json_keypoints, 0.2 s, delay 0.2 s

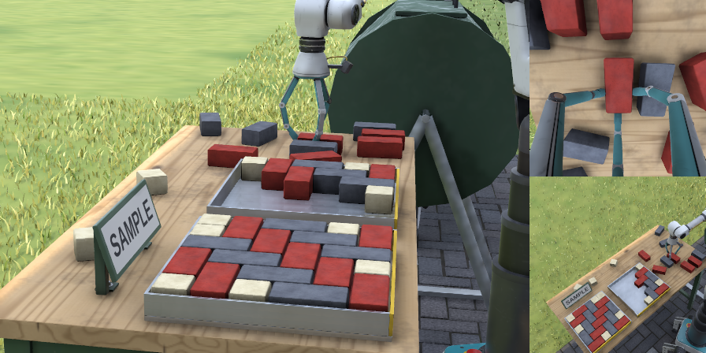R 408 -353 35, 0 0 -100, 77 64 0, 50, tips 0 -31 198, 29 18 199, -25 15 198. Base. Camera 905 1600 518, -19 -94 -28, -98 19 2
{"arm": {"points": [408.1, -353.5, 155.1, 381.0, -375.7, 35.2, 434.8, -331.1, 35.1], "thumb": [0.0, -30.8, 198.1], "index": [29.4, 18.3, 198.9], "middle": [-24.7, 14.6, 198.1]}, "base": [0.0, 0.0, 0.000]}

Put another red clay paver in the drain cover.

{"arm": {"points": [407.6, -352.3, 178.0, 387.5, -368.9, 58.0, 427.6, -335.3, 58.0], "thumb": [0.0, -8.9, 192.0], "index": [-0.5, -4.1, 187.5], "middle": [-0.5, 0.7, 189.7]}, "base": [0.1, 0.0, 0.000]}
